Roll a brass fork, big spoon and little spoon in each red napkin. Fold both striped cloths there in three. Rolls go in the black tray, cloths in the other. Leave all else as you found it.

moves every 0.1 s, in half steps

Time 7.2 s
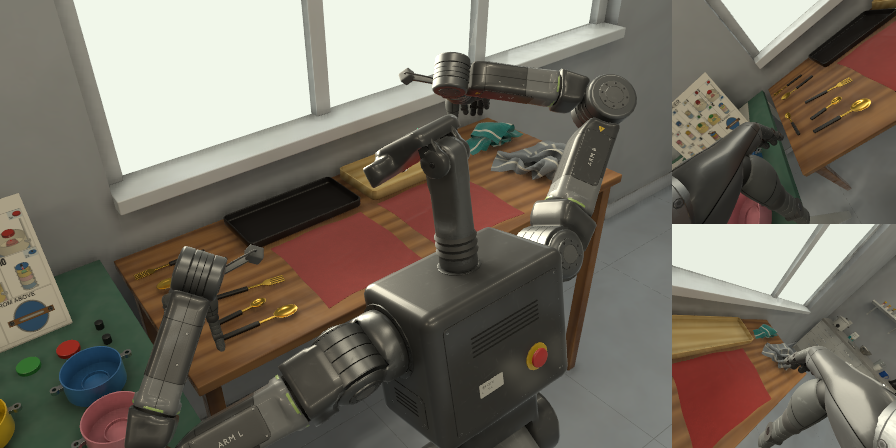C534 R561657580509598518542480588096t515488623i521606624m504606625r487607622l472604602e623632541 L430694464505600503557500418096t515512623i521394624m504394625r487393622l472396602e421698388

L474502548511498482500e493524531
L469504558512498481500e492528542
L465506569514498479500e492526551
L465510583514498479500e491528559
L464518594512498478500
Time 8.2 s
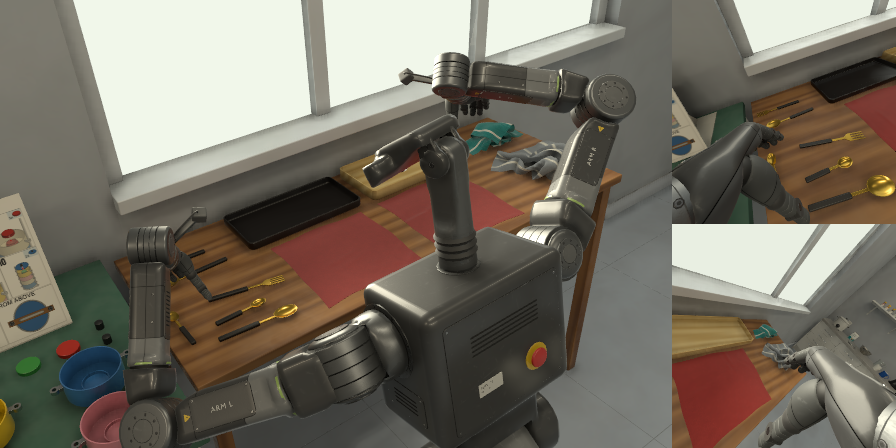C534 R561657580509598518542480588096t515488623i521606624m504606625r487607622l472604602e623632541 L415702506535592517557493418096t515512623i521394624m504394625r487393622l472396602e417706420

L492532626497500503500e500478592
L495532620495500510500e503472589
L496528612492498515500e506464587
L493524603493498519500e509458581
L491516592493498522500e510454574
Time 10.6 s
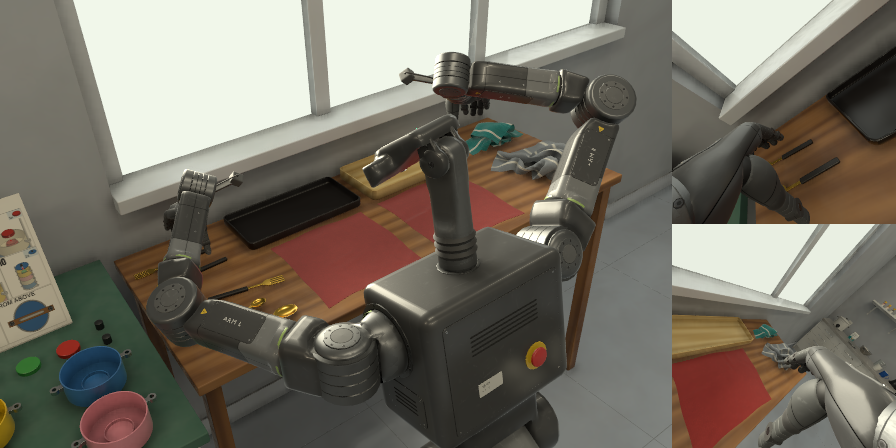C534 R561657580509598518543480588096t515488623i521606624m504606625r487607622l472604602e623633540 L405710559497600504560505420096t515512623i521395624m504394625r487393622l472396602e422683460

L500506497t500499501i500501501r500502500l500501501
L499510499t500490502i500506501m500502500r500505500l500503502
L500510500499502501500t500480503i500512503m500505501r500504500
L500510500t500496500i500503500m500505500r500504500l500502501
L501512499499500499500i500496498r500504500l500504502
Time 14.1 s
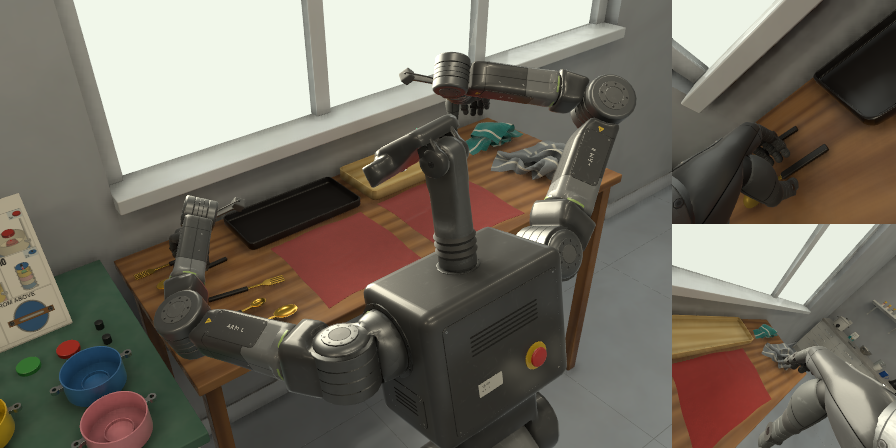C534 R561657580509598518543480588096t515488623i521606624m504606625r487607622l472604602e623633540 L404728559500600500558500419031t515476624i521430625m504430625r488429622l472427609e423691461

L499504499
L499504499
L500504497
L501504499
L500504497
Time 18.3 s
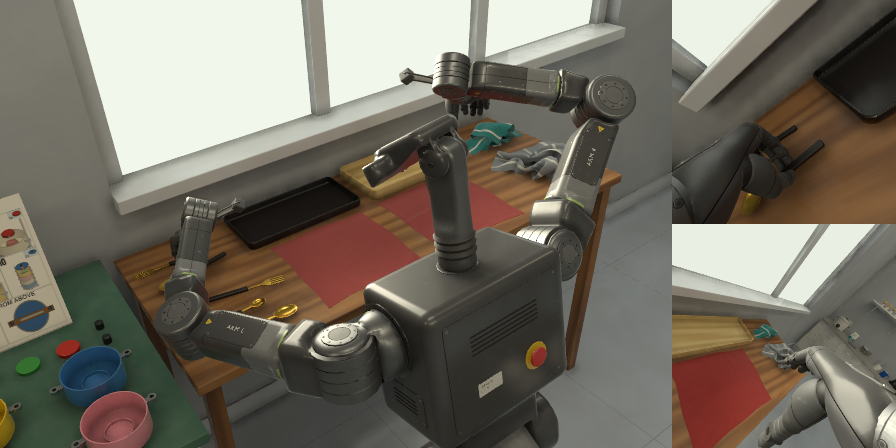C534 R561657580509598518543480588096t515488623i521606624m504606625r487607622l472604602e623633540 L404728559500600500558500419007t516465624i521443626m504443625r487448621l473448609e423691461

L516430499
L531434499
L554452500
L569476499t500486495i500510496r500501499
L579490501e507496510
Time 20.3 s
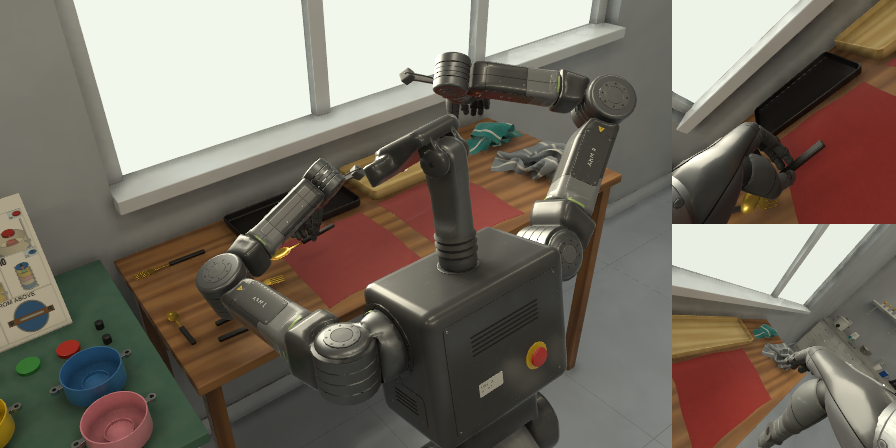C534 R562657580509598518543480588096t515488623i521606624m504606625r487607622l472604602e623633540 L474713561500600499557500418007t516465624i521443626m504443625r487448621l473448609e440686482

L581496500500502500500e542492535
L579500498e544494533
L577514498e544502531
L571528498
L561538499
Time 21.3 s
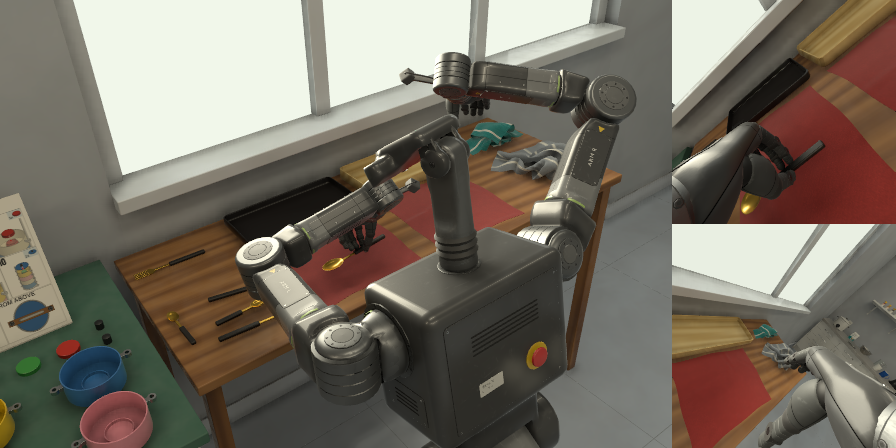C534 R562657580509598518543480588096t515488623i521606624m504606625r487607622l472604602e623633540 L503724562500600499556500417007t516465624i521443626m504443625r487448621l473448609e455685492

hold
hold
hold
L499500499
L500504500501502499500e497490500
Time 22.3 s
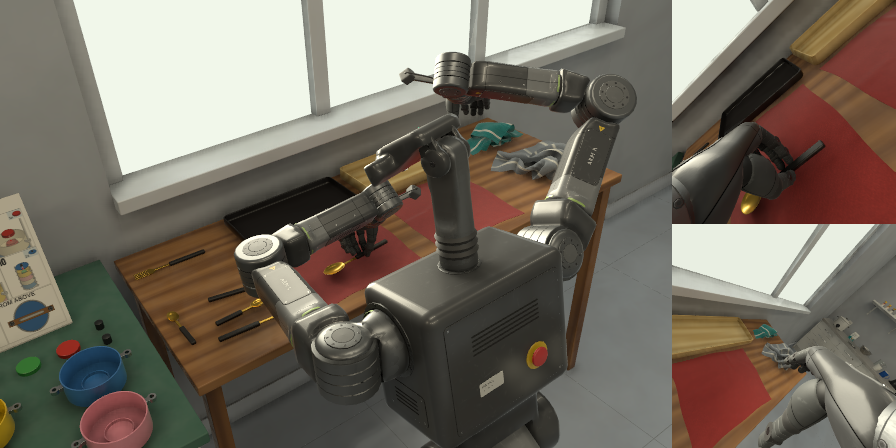C534 R562657580509598518543480588096t515488623i521606624m504606625r487607622l472604602e623632540 L503728563500600500553499415007t516465624i521443626m504443625r487448621l473448609e454684492

L503516500
L500510500500504500500
L501506499
L501502499501502501500i499511496
hold
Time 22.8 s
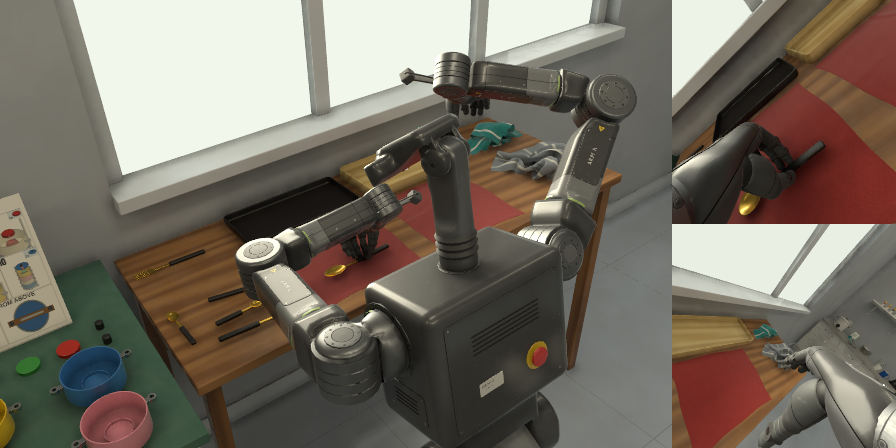C534 R561657580509598518543480588096t515488623i521606624m504606625r487607622l472604602e623632540 L504731563500600500550500414007t516465624i521443626m504443625r487448621l473448609e454685492

hold
hold
Lt500493498i499506498m500502499
Lt500499500i500499500m500501500
Lt500501500m500499500r500499500l500499500
Lt500501500i500498500m500498500r500498500l500498500
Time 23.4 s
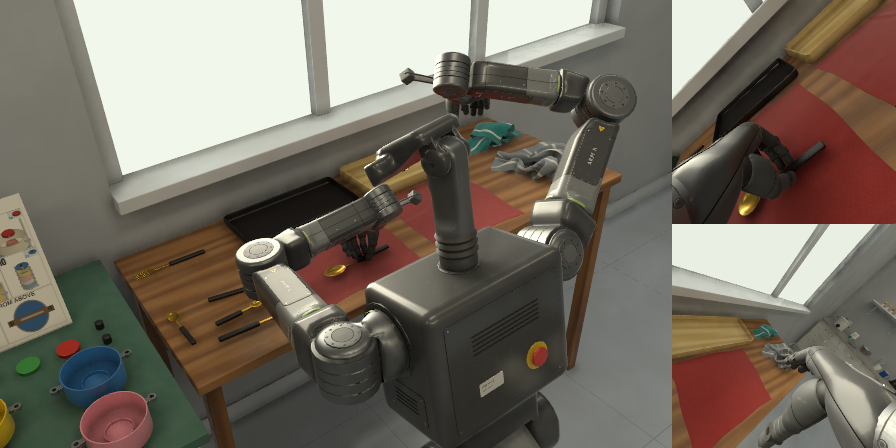C534 R562657580509598518543480588096t515488623i521606624m504606625r487607622l472604602e623632540 L504731563500600500550500414010t516467625i521442626m504443625r487448620l473447609e454686492

Lt500502500i500498500m500497500r500497500l500497500
Lt500502500i500497500m500497500r500496500l500496500
Lt500506500i500493500m500493500r500490500l500490500
Lt500504500r500489501
Lr500491501l500492500
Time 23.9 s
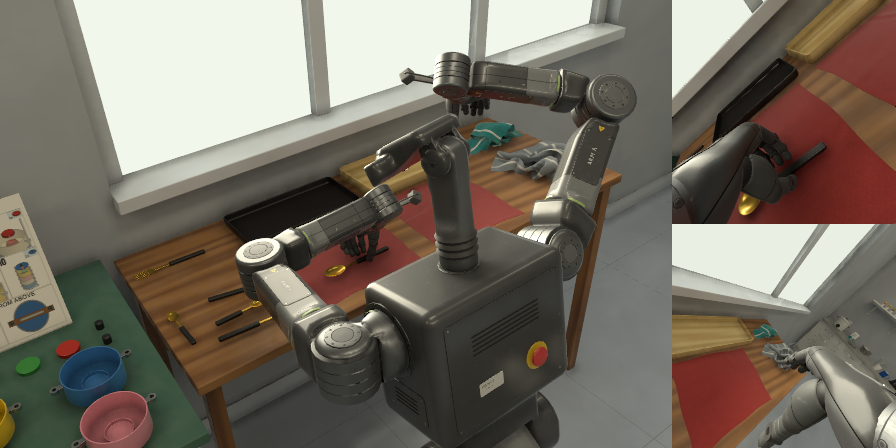C534 R561657580509598518543480588096t515488623i521606624m504606625r487607622l472604602e623632540 L504731563500600500550500414021t516472625i521435626m504436625r487438621l473438609e454686492

Ll500494500
hold
Ll500497500
hold
hold
L500482497m500499500r500499500
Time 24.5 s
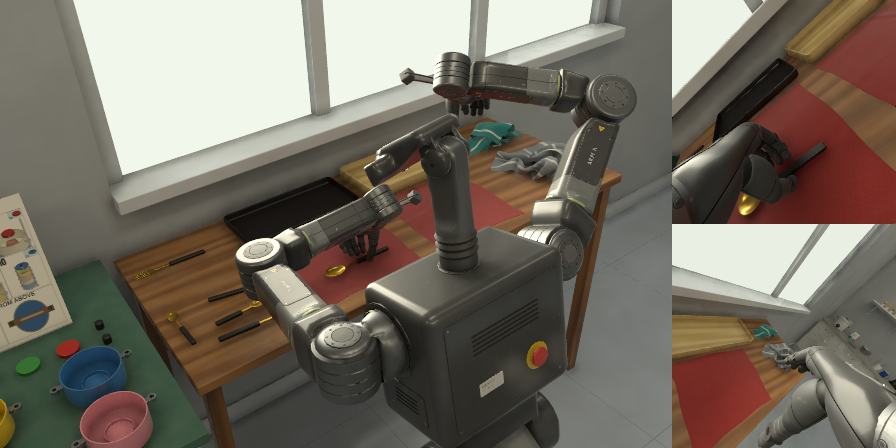C534 R561657580509598518543480588096t515488623i521606624m504606625r487607622l472604602e623632540 L504731563500600500550500414023t516473625i521434626m504434625r487434621l473432609e454686492

L500466497t499501500i500499500m500498500r500498500l500499500
L499444499e497450503
L493434498t500502500i500498500r500498500l500498500e494436500
L469432498m500499500e479444489
L442446498t500501500e466468477
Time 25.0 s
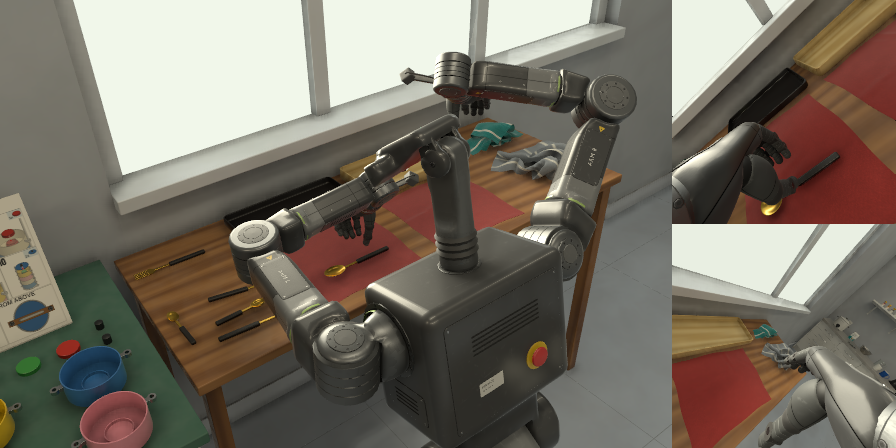C534 R562657580509598518543480588096t515488623i521606624m504606625r487607622l472604602e623632540 L501717564500600500550500414027t515474625i521432626m504432625r487431621l473430609e452675491

L419468500503498500500
L409482501
L407494498
L405494499501500501500
L405494499503500503500
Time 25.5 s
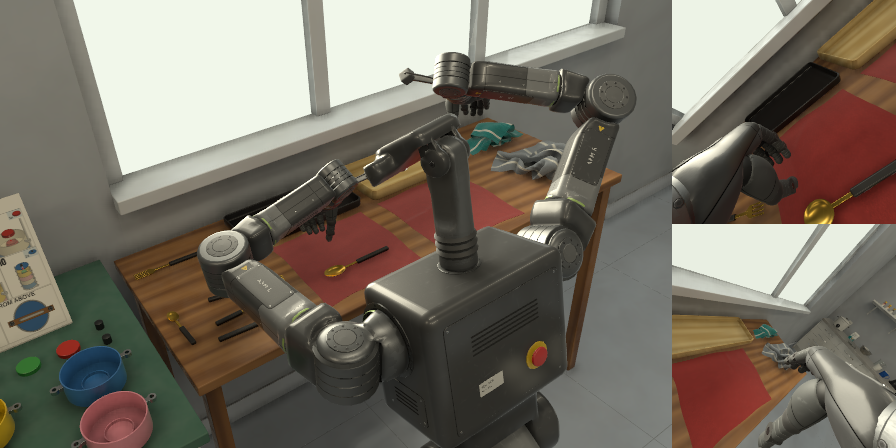C534 R561657580509598518542480588096t515488623i521606624m504606625r487607622l472604602e623632540 L478714564499600502551502414027t515474625i521432626m504432625r487431621l473430609e440674482

L406492501503498503500t500501500m500499500l500499500e458498462
L405492499e462496464
L406492501503498500500e466500466
L408492500e469502463
L408494500504498502500i500499500r500499500
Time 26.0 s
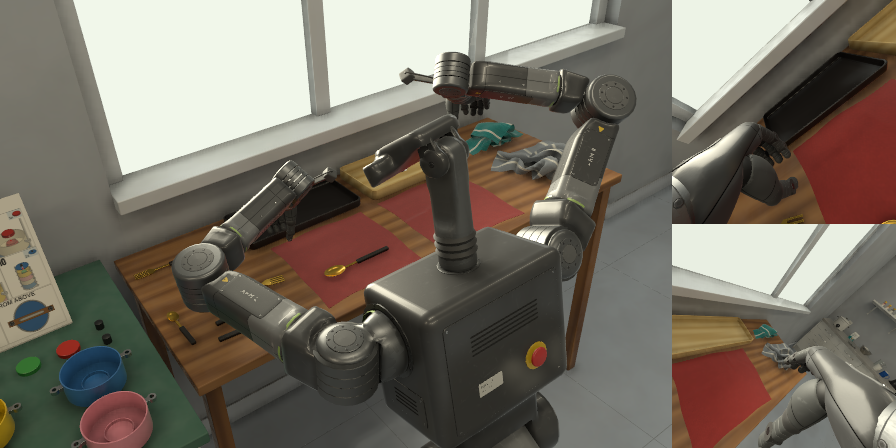C534 R561657580509598518543480588096t515488623i521606624m504606625r487607622l472604602e623633540 L454713565498600504552504415029t515475625i521432626m504431625r487431621l473429609e431674473

L407494498
L405496499
L405494499503500503500
L405494499t500501500l500499500
L406494501504498502500e487498480
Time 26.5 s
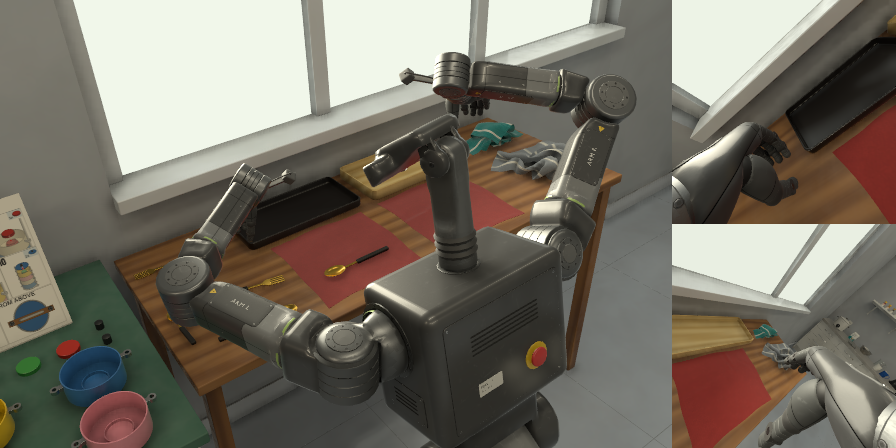C534 R561657580509598518542480588096t515488623i521606624m504606625r487607622l472604602e623632540 L431712565497600506552506415030t515475625i521431626m504431625r487430621l472428609e425676466

L406494501
L408492500504498502500
L408494500m500499500r500499500
L406496501
L409504501503498503500
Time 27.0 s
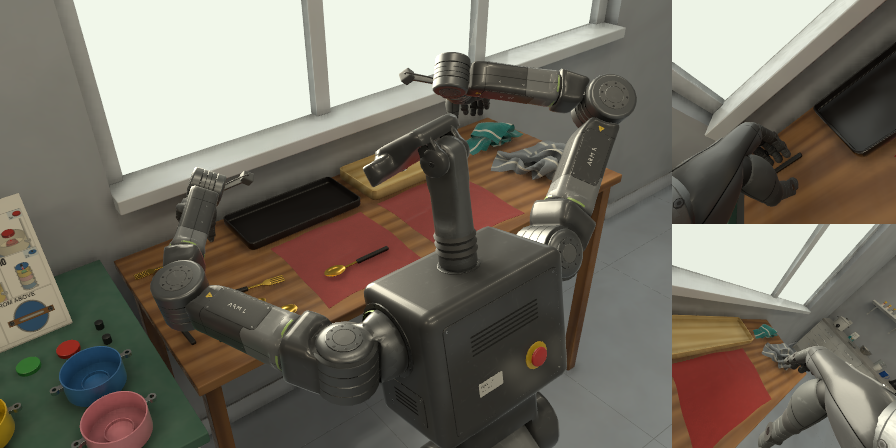C534 R561657580509598518542480588096t515488623i521606624m504606625r487607622l472604602e623632540 L407711566496600507553508416030t515476625i521431626m504430625r487429622l472428609e424676463

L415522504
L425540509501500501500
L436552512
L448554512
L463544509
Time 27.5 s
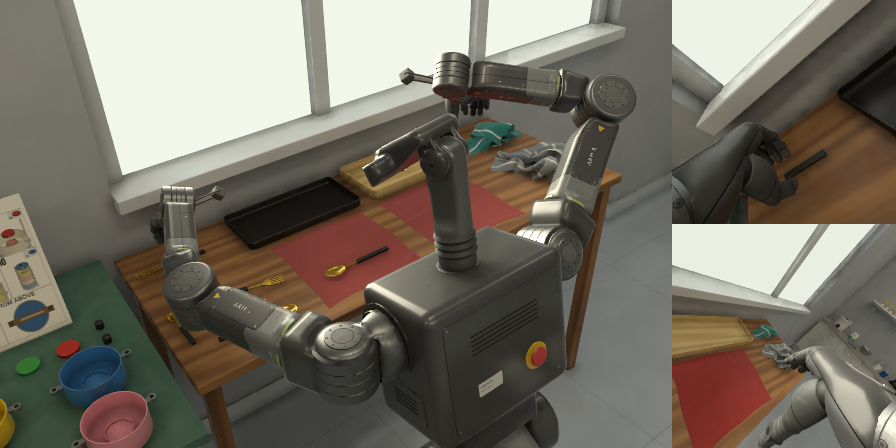C534 R561657580509598518543480588096t515488623i521606624m504606625r487607622l472604602e623632540 L392721569496600508553509416030t515476625i521431626m504430625r487429622l472428609e427681468

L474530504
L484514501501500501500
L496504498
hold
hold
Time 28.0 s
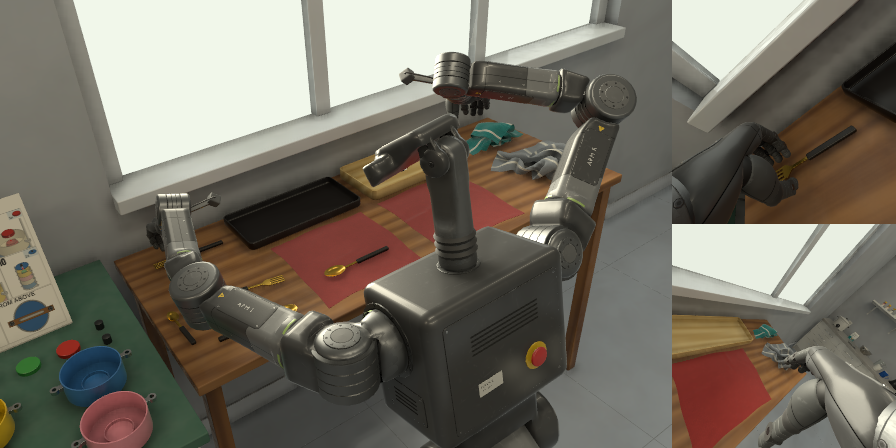C534 R561657580509598518542480588096t515488623i521606624m504606625r487607622l472604602e623632540 L388725570495600508553510416030t515476625i521431626m504430625r487429622l472428609e429683471

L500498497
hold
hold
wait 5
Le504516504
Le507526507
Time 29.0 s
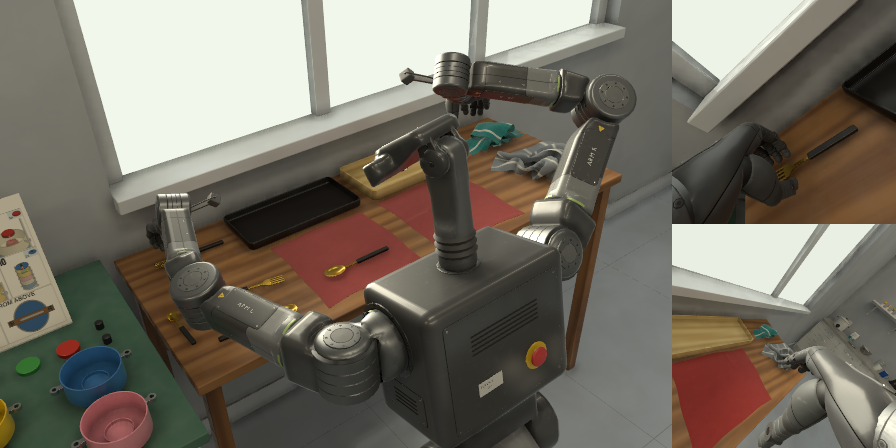C534 R561657580509598518543480588096t515488623i521606624m504606625r487607622l472604602e623632540 L388725570495600508553510416030t515476625i521431626m504430625r487429622l472428609e429683471

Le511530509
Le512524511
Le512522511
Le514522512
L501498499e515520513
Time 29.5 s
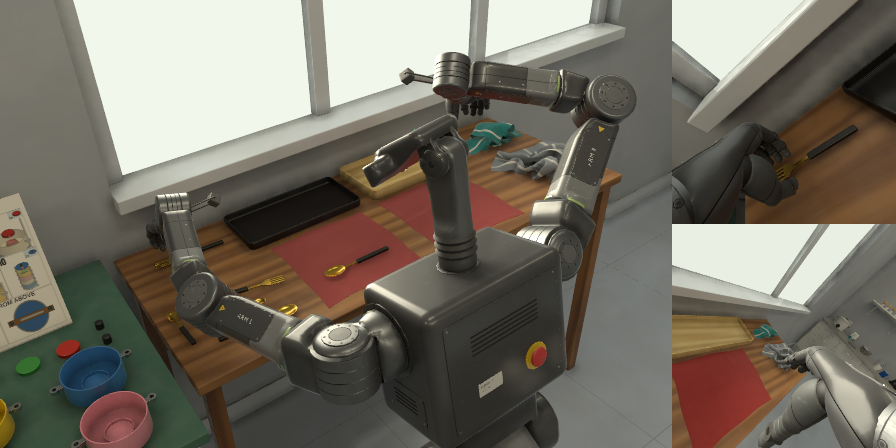C534 R561657580509598518543480588096t515488623i521606624m504606625r487607622l472604602e623633540 L388725570495600508553510416030t515476625i521431626m504430625r487429622l472428609e431690472

L504498502
L510498508499502499500
L516498512
L522498518496502498500
L526500523
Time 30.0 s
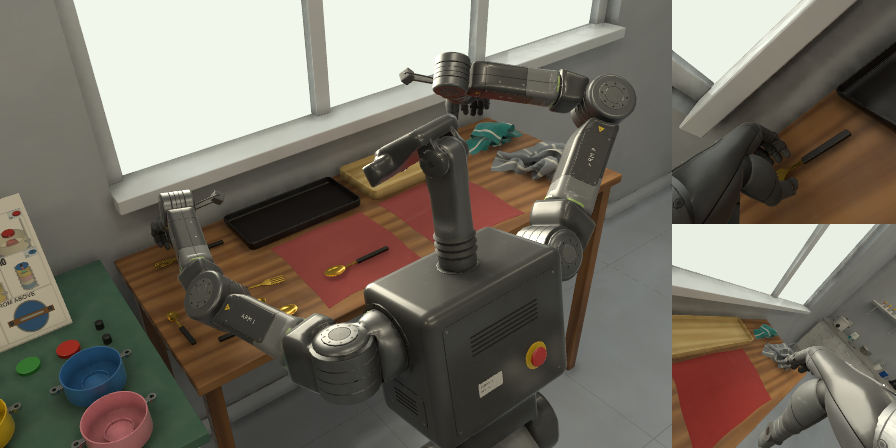C534 R561657580509598518543480588096t515488623i521606624m504606625r487607622l472604602e623633540 L391726572496600507552508415030t515476625i521431626m504430625r487429622l472428609e435690476

L527498527496502498500
L528500526494502497500
L526498525
L523508520497500497500e563450548
L519516509499500499500e559456541
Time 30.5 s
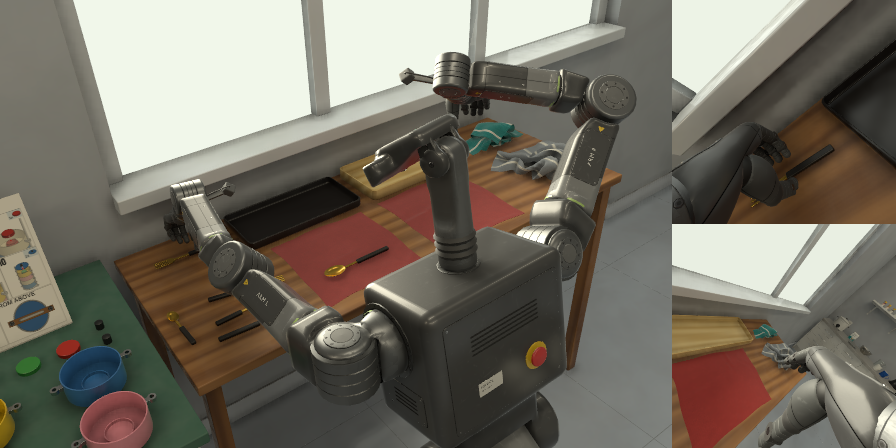C534 R561657580509598518543480588096t515488623i521606624m504606625r487607622l472604602e623633540 L397727579499600503551503414030t515476625i521431626m504430625r487429622l472428609e446681487

L510518499e529486520
L506518495e497518497
Le486526491
L500504494500500500500
hold
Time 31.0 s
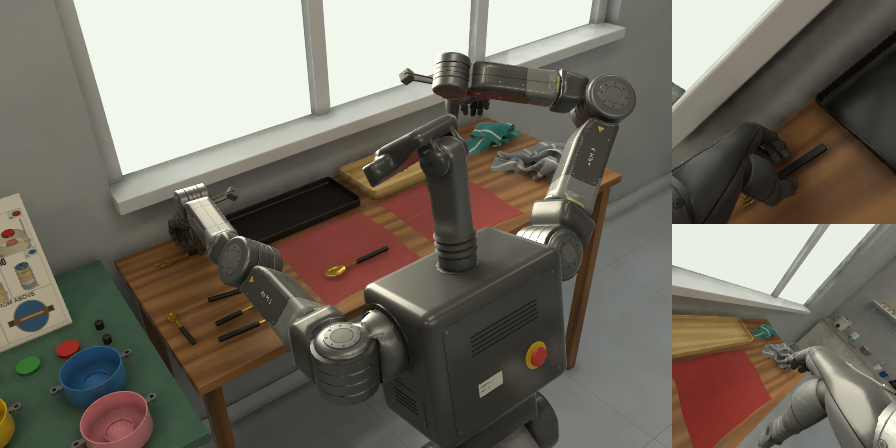C534 R561657580509598518542480588096t515488623i521606624m504606625r487607622l472604602e623632540 L398730580499600503551503414030t515476625i521431626m504430625r487429622l472428609e449681489

hold
hold
hold
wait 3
L500498494
L500502494e493510495
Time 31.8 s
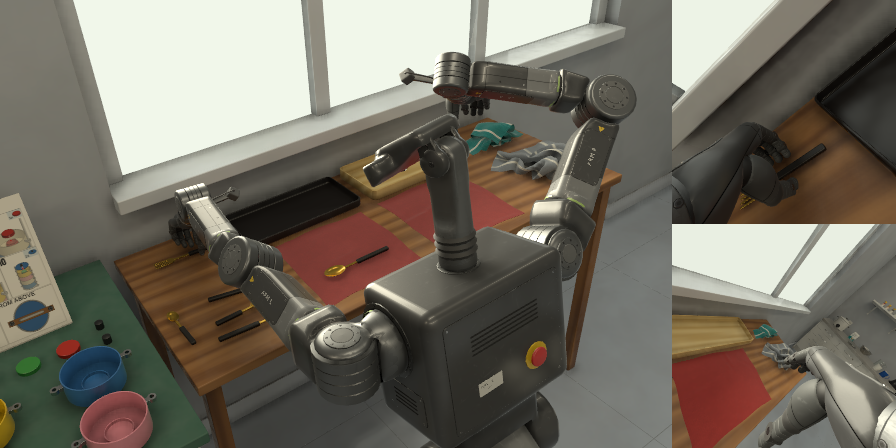C534 R561657580509598518543480588096t515488623i521606624m504606625r487607622l472604602e623633540 L398731580498600502551503414030t515476625i521431626m504430625r487429622l472428609e449681489

L502504493e494510497
L502506493e500506500
L503502497
L503504494
L502498496
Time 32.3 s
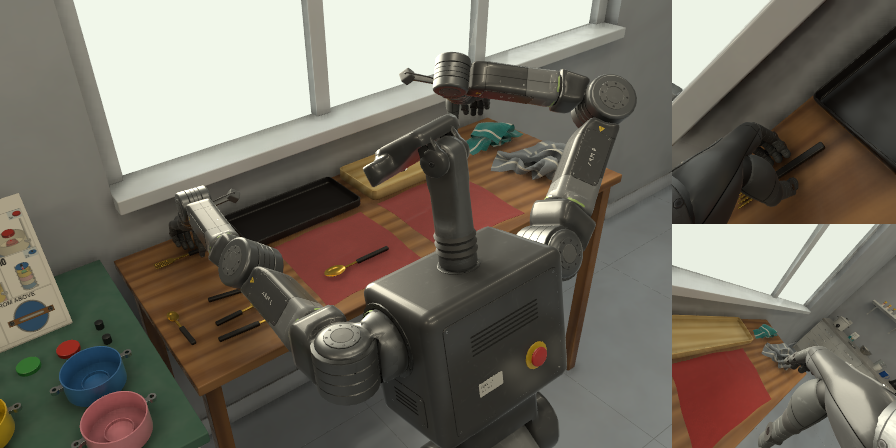C534 R561657580509598518542480588096t515488623i521606624m504606625r487607622l472604602e623632540 L398732580499600503551503414030t515476625i521431626m504430625r487429622l472428609e449681489

hold
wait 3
Lt501501500
L500498494t501499500i500502500m500501500l500501500
Lt500494500i500507500m500505500r500505500l500505500
hold
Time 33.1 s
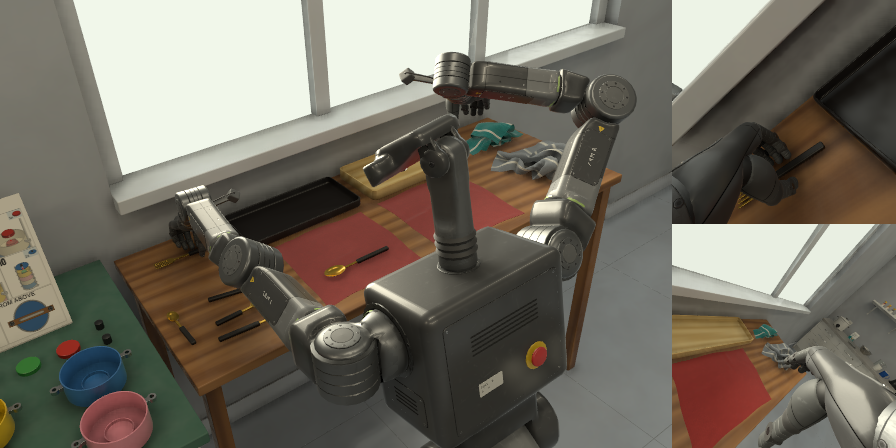C534 R561657580509598518543480588096t515488623i521606624m504606625r487607622l472604602e623632540 L398732580499600502551503414025t515473625i521435626m504433625r487432622l472431609e449681489

Lt500494500i500507500m500505500r500505500l500505500
Lt500495500i500507500m500505500r500505500l500505500
Lt500495500i500507500m500505500r500505500l500505500
Lt500495500i500508499m500505500r500505500l500505500
Lt500495500i500508499m500505500r500505500l500505500
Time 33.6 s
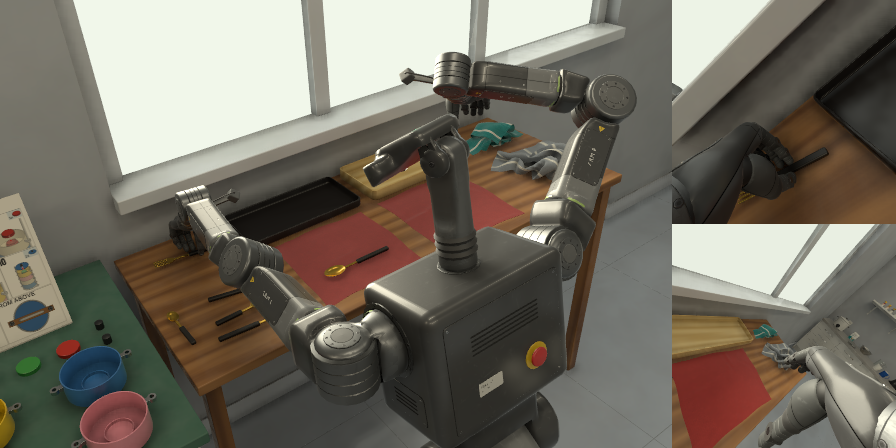C534 R562657580509598518543480588096t515488623i521606624m504606625r487607622l472604602e623632540 L398732580499600502551503414010t515468625i522444626m504440626r487439622l472438609e449681489

Lt500499499i499502499m500505500r500505500l500505500
Lm500506500r500505500l500505500
Lt500492498i499505498m500501499r500508500l500508500
Lt501486497i500508498m500500499r500507500
Lt501481495i500511497m500501498
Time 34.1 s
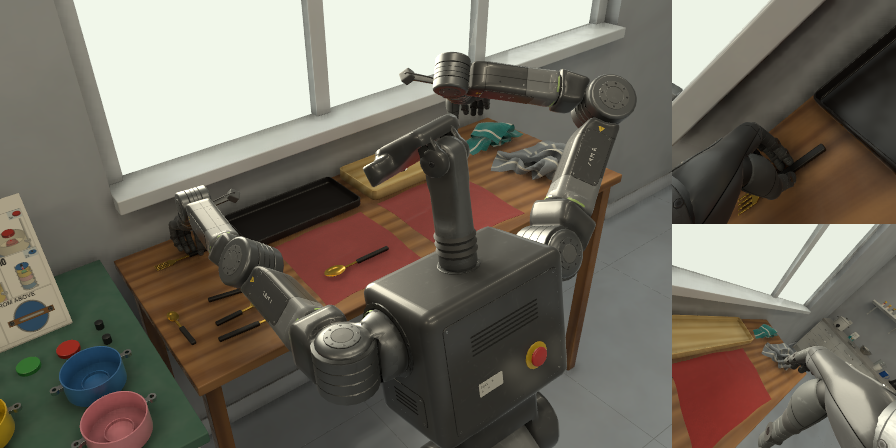C534 R561657580509598518543480588096t515488623i521606624m504606625r487607622l472604602e623632540 L398732580498600502551503414008t515467625i521445626m504443625r487447622l472447609e449681489

L502500496m500503498r501503499l501501500
Li499512495r501504498
Lm500502499
L502500496
Li498511496r501503499
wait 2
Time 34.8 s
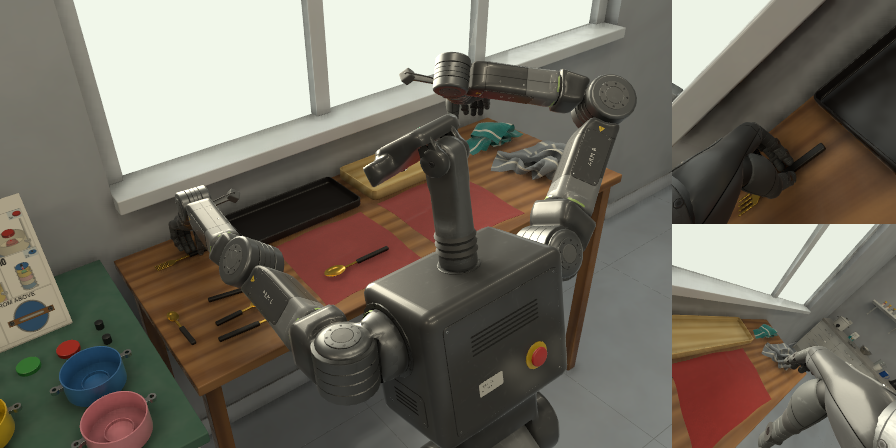C534 R562657580509598518543480588096t515488623i521606624m504606625r487607622l472604602e623632540 L398732580498600503551503414007t516467625i521445626m504444624r488448622l473448609e449681489

L502486493e484520488
L505472490e469530477
L506452486
L513440485
L526430484
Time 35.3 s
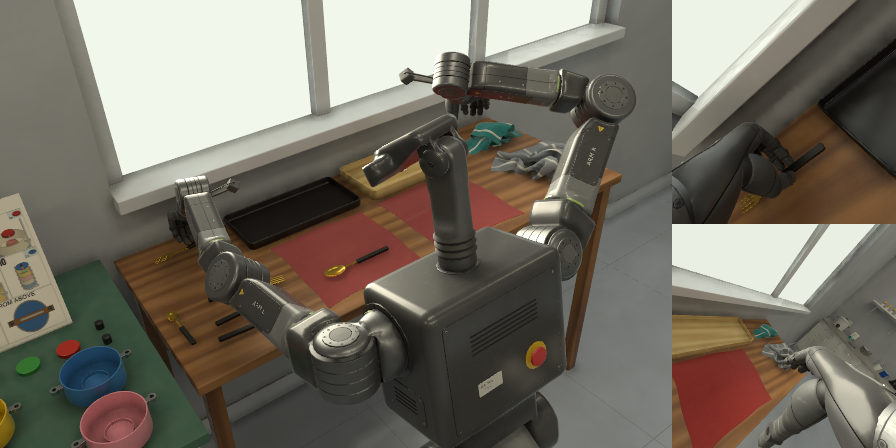C534 R561657580509598518542480588096t515488623i521606624m504606625r487607622l472604602e623632540 L400723578498600503551503414007t515466625i521444626m504444624r488449622l473448609e443686484

L542436484
L559454485
L573474485i499513495m500501500r500502499
L583490487499500499500
L583494487
